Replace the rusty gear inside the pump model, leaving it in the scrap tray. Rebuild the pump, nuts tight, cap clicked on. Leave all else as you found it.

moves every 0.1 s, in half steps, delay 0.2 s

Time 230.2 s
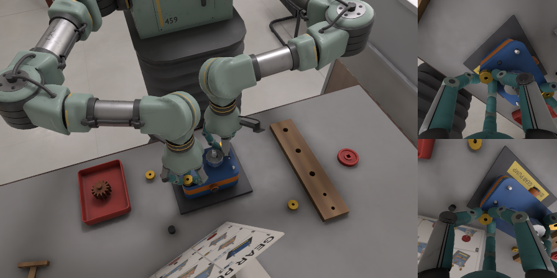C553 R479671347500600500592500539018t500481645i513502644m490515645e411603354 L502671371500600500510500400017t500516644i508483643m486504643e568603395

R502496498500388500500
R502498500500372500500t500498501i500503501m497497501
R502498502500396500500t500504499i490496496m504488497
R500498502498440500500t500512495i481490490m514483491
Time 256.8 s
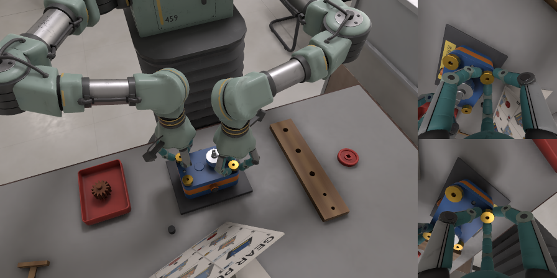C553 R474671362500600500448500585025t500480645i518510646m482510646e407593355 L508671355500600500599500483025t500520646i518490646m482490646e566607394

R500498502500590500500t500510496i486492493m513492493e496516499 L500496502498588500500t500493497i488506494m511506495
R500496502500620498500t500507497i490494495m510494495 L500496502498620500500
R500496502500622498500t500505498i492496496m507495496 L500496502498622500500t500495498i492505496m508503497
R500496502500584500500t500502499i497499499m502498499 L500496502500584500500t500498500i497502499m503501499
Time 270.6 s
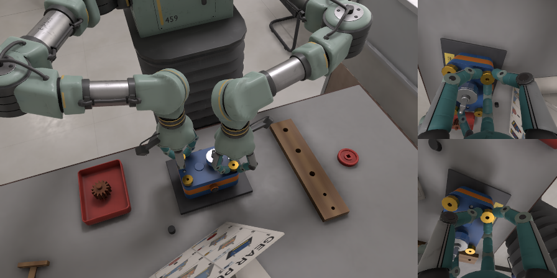C553 R474671362500600500493500600021t500481645i516510646m485510645e407596355 L508671355500600500580500440020t500518645i515490645m484491645e566603394

R500498502500412500500e510472500 L500498502500410500500
R500498502498380500500i499500499 L501498504502380500500
R502496502498378500500t500499501i499498500 L502496502500378500500t500502501i498502501m502501501
R501498504500416500500t500504499i493494497m506496498 L501500504500416500500t500498499i497502499m503501499
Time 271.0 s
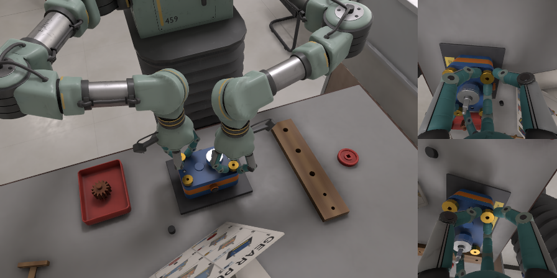C553 R474671362500600500485500599024t500480645i517511646m483510645e406596355 L508671355500600499584500446025t500520646i518489646m482490646e566604394

R499498504500468500500t500509496i486490493m513493494 L500498502500468500500t500492497i489506495m510505495
R500498502500536500500t500513494i482488490m517491491 L500498502500536500500t500486494i483510490m517509491
R500498500500590500500i484489490 L500498502500590500500t500490496i486508492m514508492
R502498500500620500500t500507497i490493494m510495495 L500496502498620500500t500493497i490507495m510506495
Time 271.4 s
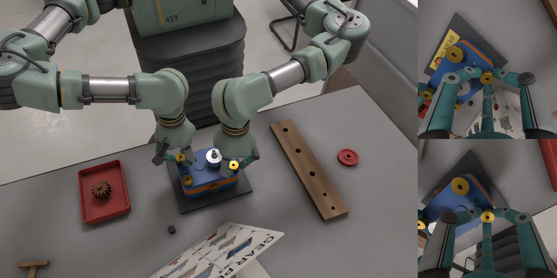C553 R474671362500600500435501576021t500481645i516511646m484508645e408591355 L508671355500600500600500499023t500519645i517490646m483490646e566607394

R500496500500622500500t500505498i492495496m507496497 L500496502498622500500t500495498i492505496m508504496
R500496502500584500500t500502499i497498499m502498499 L500496502500584500500t500498499i497502499m503501499
R500498502500534500500t500499500i500501500m499500500 L500496502500532500500t500501500i501500500m500499500
R500498502500464500500t500498500i501500500 L500496502500464500500t500501500i501500500m499499500
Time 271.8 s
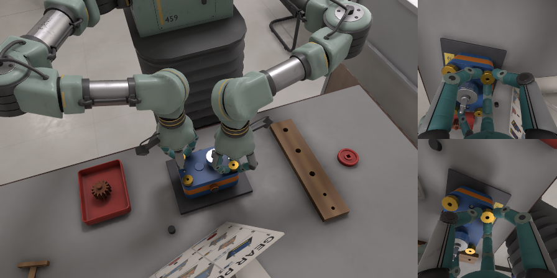C553 R475671362500600500492500600021t500481645i516510646m485509645e407596355 L508671355500600499580500440021t500518645i516490645m484491645e566603394

R500498502500412500500t500499500 L500496502500412500500
R500496502498380500500 L501498504500380500500
R500498502498378500500t500501501i501499500m498502501 L501498504500378500500t500503501i498501501m502501501
R501498504498416500500t500502501e508474501 L501498504500416500500t500499500i497502499m502502499
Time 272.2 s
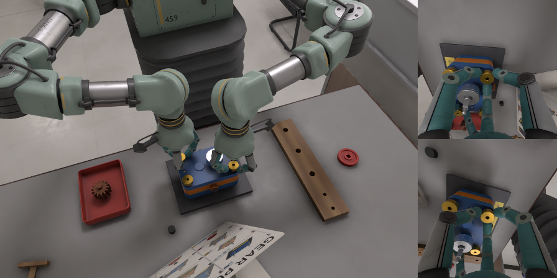C553 R474671362500600500485500599024t500479645i517512646m483510645e407595355 L508671355500600499584500446025t500520645i518490646m482489646e566603394

R501498504500468500500t500498501i500499500m499501501 L500498502500468500500t500493498i489506495m509506496
R500496502500536500500t500504498i492494497m508495497 L500498502500536500500t500487494i483509490m516510491
R500498502500588500500t500509496i486491493m514492494 L502498502500588500500t500488494i483509490m516510491
R500498502500620500500t500511495i484491492m515491492 L502496500498620500500
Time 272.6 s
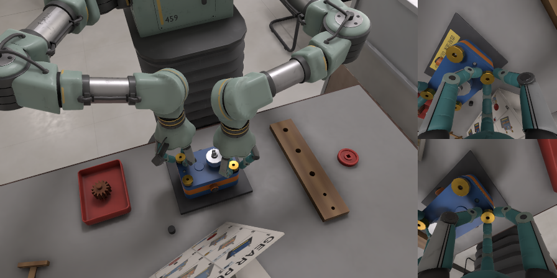C553 R475671362501600499435501576026t500480646i518511646m481511646e408591355 L508671355500600500600500499023t500519645i517491646m483490646e566607394

R500496502500622500500t500508497i488494494m511493494 L502496500498622500500t500492497i488507494m512507494
R500496502500584500500t500502499i496498498m503498498 L500496500498584500500t500497499i496503498m504503498
R500496502500532500500t500498500i501501500m498501500 L500496502500532500500t500501500i501500500m499500500
R500496502500464500500t500498500i502501500m498501500 L500496502500464500500t500502500i501500500m499500500
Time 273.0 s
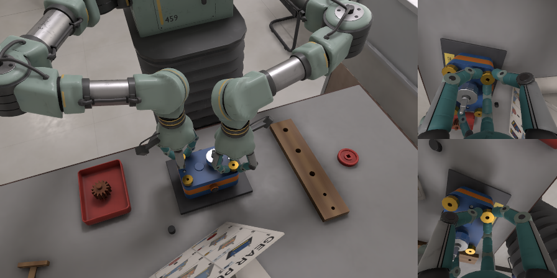C553 R474671362500600499493501600021t500482645i516508646m484509646e407595355 L508671355500600499580500440020t500518645i515491645m484490645e566603394

R500498502500412500500i501501500 L500496502500412500500e498532500
R500498502500380500500t500499500 L500498502500380500500
R500498502500378500500t500502501i500501500m502499501 L500498502500378500500t500499502i501499501m498500501
R501498504500416500500t500501500i497499499m502499500 L501500504500416500500t500499500i497502499m503502499
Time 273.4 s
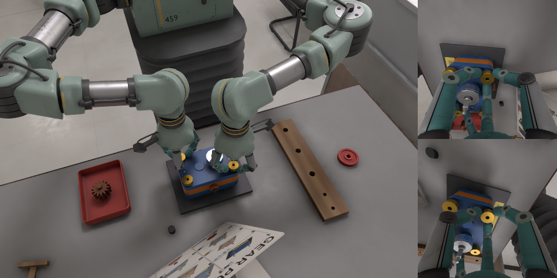C553 R474671362500600500485500599025t500479646i519510646m482511646e407595355 L508671355500600499584500446025t500520645i518490646m482489646e566603394

Rt500506498i491495496m508495497 Lt500494497i489506495m510506495
Rt500510495i484491492m514492492 Lt500488494i482510490m517510491
Rt500508497i487493494m512494494 Lt500493497i488506494m511506495
R500496502498500500500 L502496502500500500500
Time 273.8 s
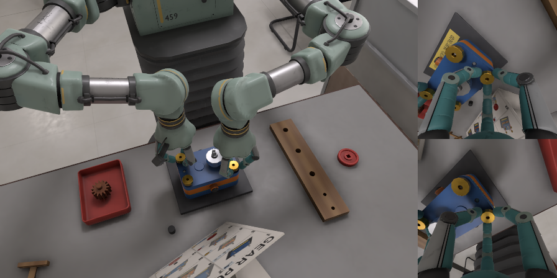C553 R475671362500600500434500575023t500481646i517510646m483509646e408591355 L508671355500600500600500500023t500519645i517491646m483490646e566608395

Rt500507497 Li488505494
Lt500493497i488506494m511506494
R500496502500508500500 L500496502500508500500t500491496i485508492m514508492
R500496502500546500500 L500496502500546500500t500490495i483509491m516510491
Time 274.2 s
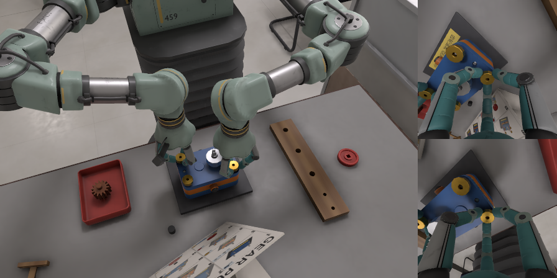C553 R474671362500600499434501575021t500482645i516509646m484508645e408591355 L508671355500600500600500500021t500518645i517491646m484491645e566608395

R500496502500590500500 L500496502498590500500
R500496502500620500500 L500496502498620500500m516509491
R500496502502620500500t500505498i491495496m508496496 L502496502498620500500t500492497i487507494m512506494
R500496502500584500500t500502499i497498499m503499499 L500496502500584500500t500497499i496502498m504502498
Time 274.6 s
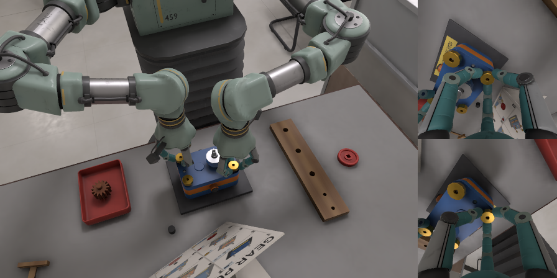C553 R474671362500600499455501589021t500482645i516509646m484509645e407593355 L508671355500600500597500475020t500518645i516491645m484492645e566606394

R500496502500532500500t500499500i500501500m499500500 L500496502500532500500t500501500i501500500m500499500
R500496502500464500500t500498500i501501500m498501500 L500496502500464500500t500501500i501500500m499499500
R501498504500410500500 L500496502500412500500
R500498502500380500500 L500498502500380500500
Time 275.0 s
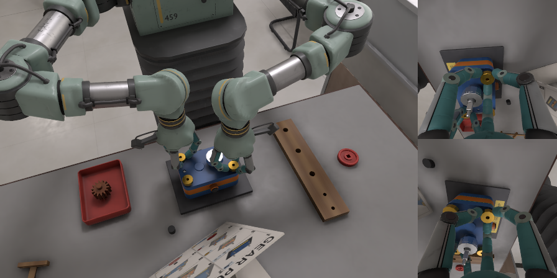C553 R475671362500600499509501600023t500481646i517509646m483509646e407597355 L508671355500600499569500427023t500519645i517490646m483491645e566602394

R501498504498378500500t500502501i501500500m503500501 L500498502500378500500t500500501i498500500m501501500
R500496502498416500500t500502500i495497498m504498499 L501498504500416500500t500495498i490505496m508504497
R501496504500468500500t500508497i488493495m511494495e508486501 L501498504500468500500t500489495i484508492m515508493
R498498502500536500500t500513494i481489490m517490490 L500498502500536500500
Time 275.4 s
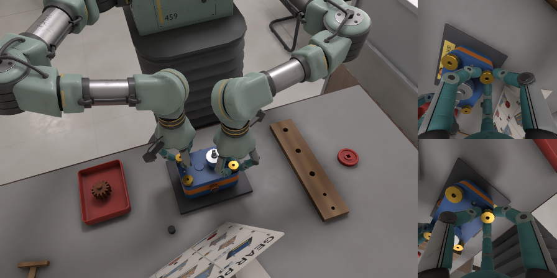C553 R474671362500600500448500585025t500480646i518510646m482510646e407593355 L508671354500600499599500483025t500520646i518490646m482490645e566606394

R500498502500590500500t500508496i488493494m512495494 L500496502500588500500t500493497i488505494m511506495
R500496502500620500500 L500496502500620500500
R500496502500622498500t500506497i491495496m508497496 L500496502500622500500t500495498i491504496m509504496
R500496502500584498500t500502499i497499499m503499499 L500496502500584500500t500498499i497502499m503501499
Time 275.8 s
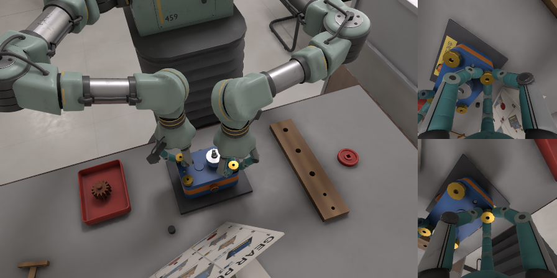C553 R474671362500600499454501589020t500482646i516509646m484508645e407592355 L508671355500600500597500475020t500518645i516492645m483491645e566606394

R500496502500532500500t500499500i500501500m499500500 L500496502498532500500t500501500i501500500m500499500
R500498502500464500500t500498500i501501500m498501500 L500498502498464500500t500501500i501500500m499499500
R501498504500412500500 L500498502500412500500
R501498504500380500500 L500498502502380500500
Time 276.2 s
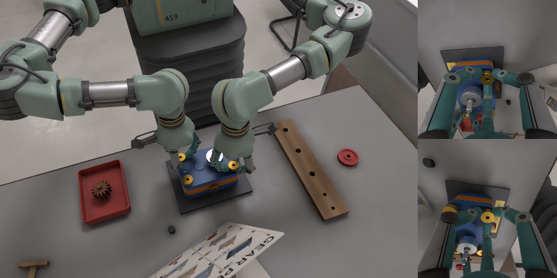C553 R474671362500600499509501600022t500481646i517509646m483509646e406597355 L508671355500600500569500428023t500519645i517491646m483491646e566602394

R500496502498378502500t500502501i501500501m499502501 L500498502500378500500t500499501i500498500m498499501
R500498500498416500500t500502500i496498499m503499499 L500498502500416500500t500498499i493502497m505503498
R500496502500468500500t500507497i489494495m511495495 L501498504500468500500t500492497i486506494m512506495
R501498504500536500500t500513494i481489490m519490491 L500496502500536500500t500489495i484509492m515508492
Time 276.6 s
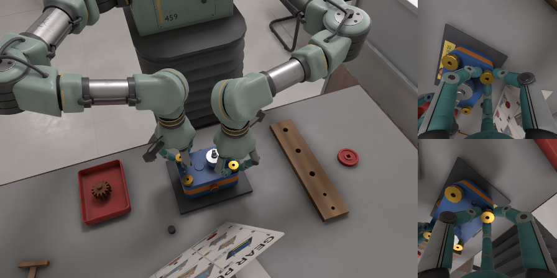C553 R474671362500600499448501585026t500479646i518510646m482510646e407593355 L508671354500600500599500483025t500520646i519491646m482490646e566606394

R500496502500588500500t500513494m518490491e498518498 L500496502498588500500t500493497i488506494m510506495
R500496502500620500500 L500496502498620500500i489506495
R500496502500622500500t500509496i486493493m512493494 L500496502498622500500t500495498i492504497m508504497
R500496502500584500500t500503499i495498498m504498498 L500496502500584500500t500498499i497502499m503501499
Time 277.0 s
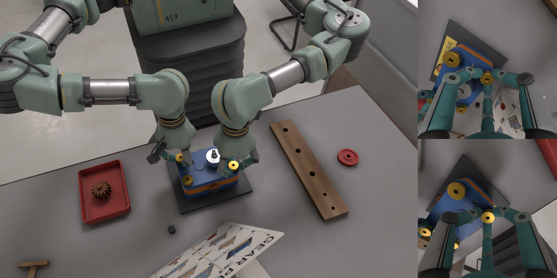C553 R475671362500600499454501589020t500482645i517508646m485508645e407593355 L508671355500600500597500475021t500518645i516492645m483491645e566606394

R498496502500532500500t500499500i501500500m499501500 L500496502500532500500t500501500i501500500m500499500
R500496502500464500500t500498500i502501500m498501500 L500496502500464500500t500501500i501500500m499499500
R501498504500412500500 L500496502500412500500
R501498504500380500500 L501498504500380500500e503538504
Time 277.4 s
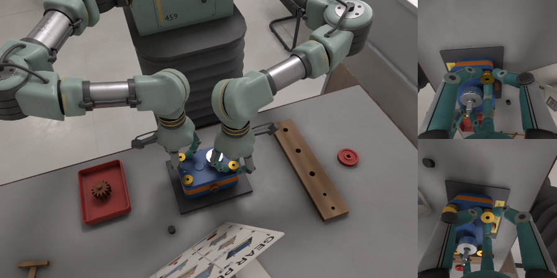C553 R474671362500600500509500600022t500481646i517509646m484509646e407597355 L508671355500600499569500428023t500519645i517491646m482491646e566602394

R500498502500378500500t500502501i500501500m499502501 L500498502500378500500t500499501i500498500m499499501
R500498502498416500500t500502500i495498499m504499499 L500500502500416500500t500497499i493502497m505502498
R500496502500468500500t500508497i488494495m511494495 L500498502500468500500t500492496i487506494m512507494
R499498504500536500500t500512493i482490490m518490490 L499498504500536500500t500489495i484508492m515508492
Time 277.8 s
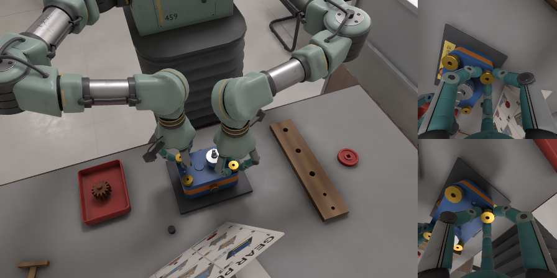C553 R474671362500600500448500585025t500480646i519510646m482510646e407593355 L508671355500600499599500483025t500520646i519491646m481490646e566607394

R500496502500590500500t500513494e498518498 L499496504500588500500t500493497i487506495m510506496
R500496502500620500500t500512494 L498496502500620500500i489506495m510504496
R500496502500622500500t500509496i487494494m512494494 L500496502498622500500t500495498i492505497m508503497
R501496504500584498500t500503498i496498498m504498498 L500498502498584500500t500498499i497502499m503501499
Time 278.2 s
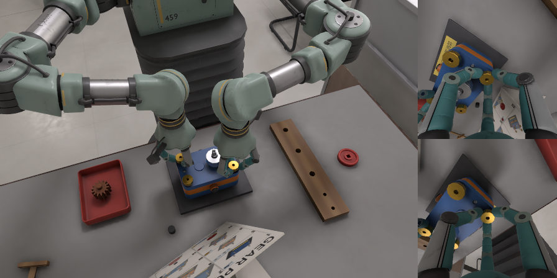C553 R474671362500600500454500589020t500482645i516508645m484508645e407593355 L508671355500600500597500476021t500518645i516491645m483492645e566606394

R501496504500532498500t500499500i501500500m499500500 L500496502500532500500t500500499i501500500m500499500
R501496504500464500500t500498500i501501500m498501500 L501498504500464500500t500501500i501499500m499499500
R500496502498412502500 L500498502500412500500i501500499
R500496502498380502500 L501498504500380500500m500500499
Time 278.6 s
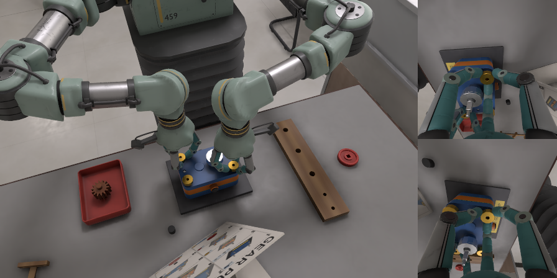C553 R474671362501600500509500600022t500480645i518508646m484509645e406597355 L508671355500600499569500428023t500519645i517491646m482492646e566602394

R500498502498378500500t500502501i501501501m499502501 L500498502500378500500t500501500i498500499m501499500
R500498502500416500500t500501500i496498499m503499499 L500498502500416500500t500496499i492503498m507503498
R500498502500468500500t500507497i489494495m510495496 L500498502500468500500t500491496i486507494m513507494
R501498504500536500500t500512494i483490490m517491491 L500496502500536500500t500489496i485508493m514508493
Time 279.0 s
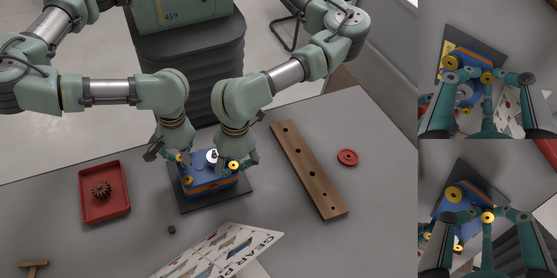C553 R474671362500600499448501585025t500480646i518510646m482510645e407592355 L508671355500600499599500483025t500520646i518491645m482491645e566606394

R501496504500588500500t500512494i484491491m516491491e496518499 L500496502500590500500t500492497i488505495m510506495
R501496504500620500500m515491492 L500496502498620500500
R500496502500622500500t500509496i487495494m510493494 L500496502498622500500t500495497i492505496m508503496
R500496502500584498500t500503499i496498498m504498498 L500496502500584500500t500498499i497502499m503501499
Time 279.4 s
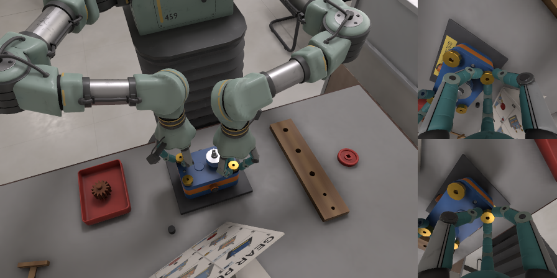C553 R474671362500600499454501589020t500481645i517507645m485509645e407593355 L508671355500600500597500475021t500519645i516491645m484492645e566605394

R500496502500532498500t500499500i501501500m499501500 L500496502500532500500t500501500i501500500m500499500
R501496504500464500500 L500496502500464500500t500501500i501500500m499499500
R501496504500412502500 L501498504500412500500t500501500
R500496502500380502500 L501498504500380500500
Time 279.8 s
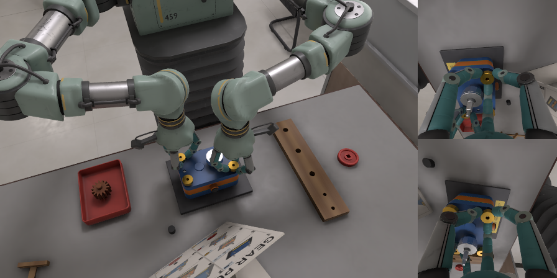C553 R474671362500600499509501600022t500480645i518508645m484510645e406597355 L508671355500600500569500428023t500520645i516490646m483492645e566601394

R500498502500378500500t500500501i498501500 L501498504500378500500t500502501i501499500m502500501
R500498502500416500500t500505498i491496497m507496497 L502498502500416500500t500497500i494503498m505502499
R500498502500468500500t500511495i484492492m514492493 L502498502500468500500t500491496i487507494m512506494
R500498502500536500500i486492493e502504500 L502498502500536500500t500486494i482510490m517510490
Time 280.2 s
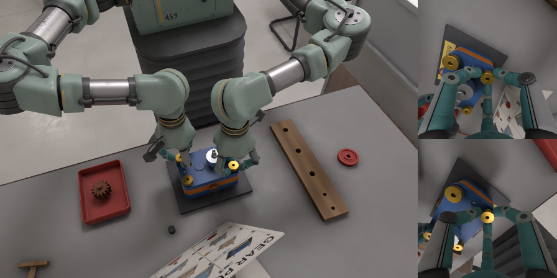C553 R474671362500600500448500585024t500480646i518510646m483510645e407593355 L508671355500600500599500483025t500521646i518490646m482490646e566606394

R503496504500590500500t500507497i491494495m510495496 L500498502498588500500t500493496i488506494m511506494
R503496504500620500500 L500496502498620500500t500494497
R500496502500622500500t500505498i492496497m507495497 L500496502500622500500t500495498i492505496m508504496
R500498502498584500500t500502499i496499499m502498499 L502496502500584500500t500498500i497502499m503501499
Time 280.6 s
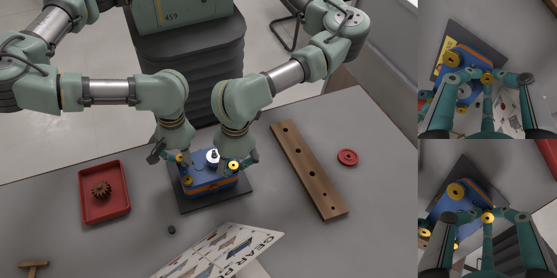C553 R474671362500600500455500589021t500481645i516508645m485510645e407592355 L508671355500600500597500475020t500518645i516491645m484492645e566605394

R500496502498532500500t500499500i500501500m499500500 L500496502500532500500t500501500i501500500m500499500
R500498502498464500500 L500496502500464500500i501499500m499499500
R500498502500412500500 L500498502500412500500
R500498502500380500500 L501498504500380500500e500536502
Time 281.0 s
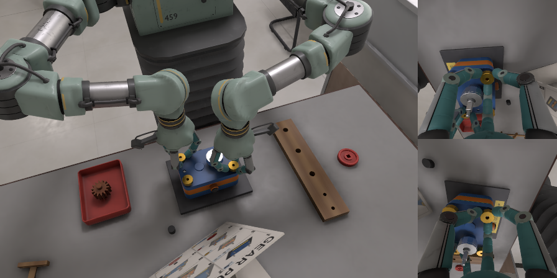C553 R474671362500600499509501600023t500480645i518508646m484510645e407597355 L508671355500600500569500428023t500519646i516490646m482491646e566601394

R500496502500378500500t500499500i499501500m500500501 L501498504500378500500t500503501i501499501m502500501
R500498502500416500500t500504499i493497498m506497498 L501498504500416500500t500499500i497502499m503501499
R500498502500468500500t500509497i487492494m513493494 L500498502500468500500t500493498i490506496m510506496
R502498502500536500500t500510496i485491492m514492492 L500498502500536500500t500487495i483510491m516510491
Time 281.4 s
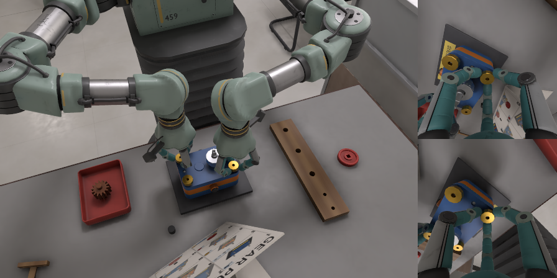C553 R474671362500600500448500585025t500479645i518510646m482510646e407592355 L508671355500600500599500483025t500520645i518489646m482490646e566606394

R502496502500580500500t500507497i489493494m511495494 L502498502498582500500t500490496i486508493m514508493
R502496502500574500500m510494495 L502496502498574500500t500493497i490506495m511506495
R500496502500540500500t500508496i487492493m511492494 Lm511505495
Rt500506497i489494494m509493495 L502498502500510500500t500492496i489508493m513506493
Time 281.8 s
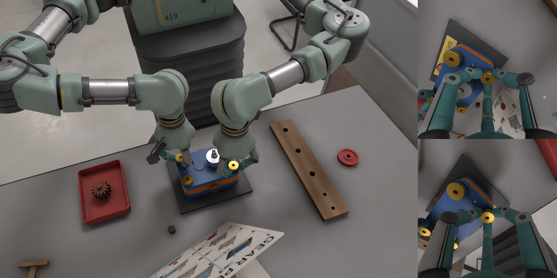C553 R474671362500600500453500588021t500481645i516510645m485509645e407593355 L508671355500600500597500476021t500519645i515491645m484491645e566606394

Lt500494497i491507495m511505494
Lt500492496i489508493m513507493
R502496502498508500500 L500496502500508500500t500490496i486509492m515508492
R502496502500546500500 L500496502500546500500t500490495i485510491m516509491
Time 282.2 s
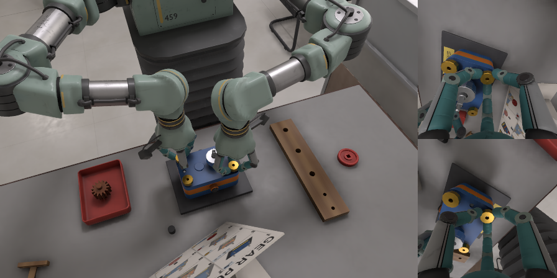C553 R474671362500600500469500595021t500481645i516510645m484509645e407594355 L508671355500600499592500460021t500518645i515490645m484490645e566605394

R502496502500582500500t500505498i492495496m507495496e496516499 L502496502500582500500t500492497i489508494m512507494
R500496502500574500500t500502499i497498499m502498499 L502496502500574500500t500497499i496503498m504502498
R500496502500532500500t500499500i500501500m499500500 L502496502500530500500t500501500i501500500m499499500
R500498502500464500500m499500500 L501498504498464500500t500501500i501500500
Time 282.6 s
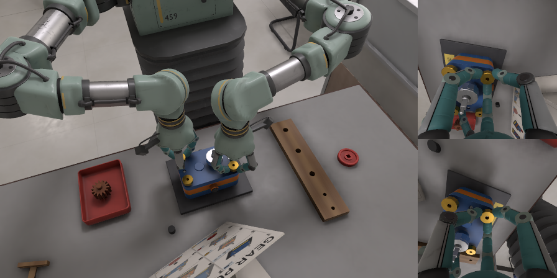C553 R474671362500600500493500600021t500481645i516510645m485509645e407596355 L508671355500600500579500439021t500518645i515491645m484491645e566603394

R502498502500412500500 L501498504500410500500
R502498502498380500500 L501498504500380500500
R501498504498378500500t500498501i500498500 L500498502500378500500t500503501i502499501m501501501
R499496504500416500500t500503499i494495497m506497497 L500498502500416500500t500499500i497501499m502502499
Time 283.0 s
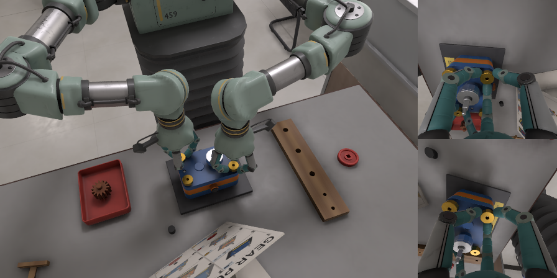C553 R474671362500600500485500599024t500480645i517511646m483510646e407595355 L508671355500600499584500446024t500520645i517490646m483489646e566603394

R498496502500468500500t500508497i487491494m513493494 L500498502500468500500t500493497i489506495m510506495
R502496502500536500500t500513494i483489490m517491491 L500498502500536500500t500487495i482510491m516510491e498502498
R502496502500588500500t500509496i487491493m513493494e500520500 L500498502500590500500t500490496i486508493m514509493
R502496502500620500500t500510496i486490492m514492493 L503496504498620500500t500493497i489506495m511506495
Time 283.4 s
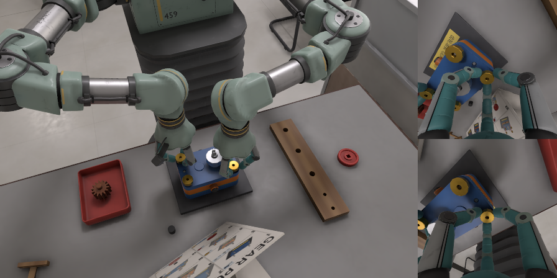C553 R474671362500600500435500576022t500480645i515511645m484508645e408591355 L508671355500600500600500499023t500519645i517491645m483490646e566607394

R500496500500624500500t500508497i488492494m511493495 L502496502498622500500t500495498i492505496m508504496
R500496500500586500500t500503499i496498498m504497498 L502496502500584500500t500498499i497502499m503501499
R500496500500534500500t500499500i500501500m499500500 L500496502500532500500t500501500i501500500m500500499
R500498502498464500500 L500496502500464500500i501500500
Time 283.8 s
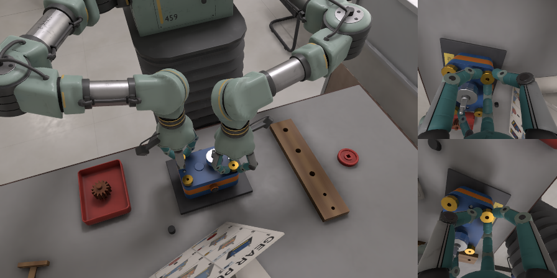C553 R474671362500600500492500600020t500481645i516510645m486509645e407595355 L508671355500600499580500440021t500518645i515490645m483491646e566604394

R500498502498412500500 L500498502500412500500t500501500
R500498502498380500500 L501498504500380500500
R500496502500378502500t500499500i499497499 L501498504500378500500t500501501m500499501
R500498502500416502500t500505498i492493496m508496497 L500498502500416500500t500496499i493504497m505502498
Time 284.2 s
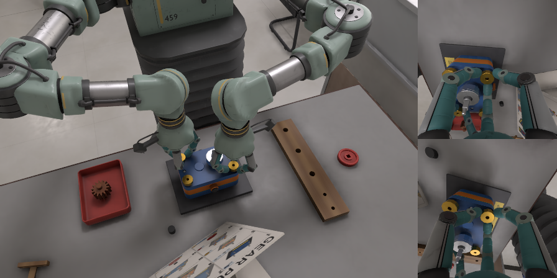C553 R474671362500600499485501599024t500480645i516512646m484510645e407595355 L508671354500600499584500446024t500520645i517490646m482490645e566604394

R500498502500468500500t500511496i485489492m516492493 L500498502500468500500t500491497i487508494m512507495
R500498502500536498500t500512495i483488490m518491491 L500498502500536500500t500487494i482510490m517510491
R500496502500588498500e494520499 L502498502500588500500t500493497i489506495m510507495
R500496502500620500500m516491491 L502496502500620500500
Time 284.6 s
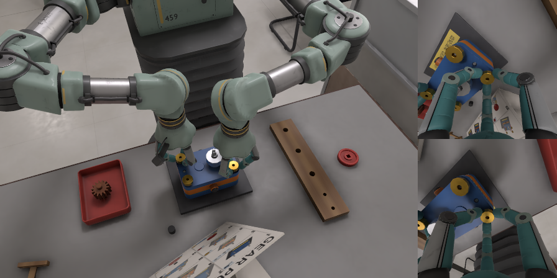C553 R474671362500600500435500576021t500481645i515511645m484508645e408591355 L508671355500600500600500499022t500519645i516491645m484489645e566608394

R500498500500622500500t500508497i488492494m512493494 L502496502498622500500t500495498i493505497m507504497
R500498500500586500500t500503499i496497498m504498498 L500498502498584500500t500498499i497502499m503502499
R500496500500534500500t500499500i501500500m499500500 L500498502500532500500t500501500i501500500m500499500
R500498502500464500500t500499500i501501500m499501500 L500498502500464500500t500501500m499499500
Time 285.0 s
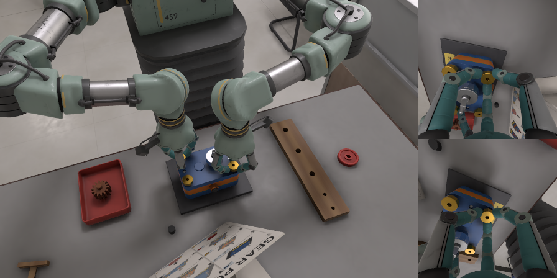C553 R474671362500600500492501600020t500481645i515510645m485509645e407596355 L508671355500600500580500440021t500518645i515490645m484490645e566603394

R500498502500410500500 L500498500500412500500
R500498502498380500500 L500498502500380500500
R500496502498378500500t500497502i502499501m501499501e510466500 L500498502500378500500t500502501i501500501m499500501
R501498504500416502500t500503500i495495498m505497498 L501498504500416500500t500496499i493503497m506504498
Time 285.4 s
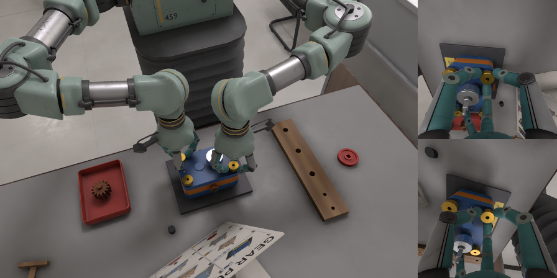C553 R474671362500600500485500599024t500480645i517512646m483510646e407595355 L508671355500600499584500446025t500520646i517490646m482489646e566603394

R501496504500468502500t500509497i488491494m513493494 L500498502500468500500t500490496i486507493m513508494
R500498502500536500500t500514493i482489489m519490489 L500498502500538500500t500486494i481510490m517510491
R500498502500588498500t500509495i486491492m515493492 L500496502500590500500t500493497i488506494m511507494
R500496500500620498500t500506497i489494494m511495494 L500496502498620500500t500493497i487507494
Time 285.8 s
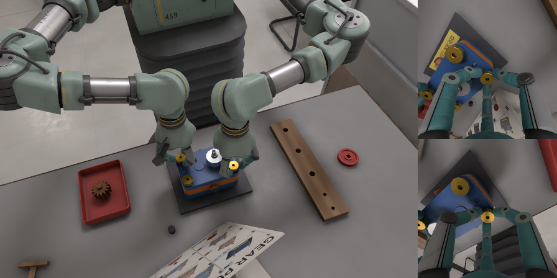C553 R474671362500600500435500576022t500481646i516510646m483508646e408591355 L508671355500600500600500499022t500518645i517491646m483490646e566607394

R500496502500622500500t500505498i491495496m509496496 L500496502498620500500t500494497i490506495m509505495
R500496502500584500500t500502500i496498499m503498499 L500496502500584500500t500498499i497502499m503502499
R498496502500532500500t500499500i500501500m499500500 L500496502500532500500t500501500i501500500m500499500
R498496502500464500500i501501500m498501500 L500496500500464500500t500502500i502499500m499499500
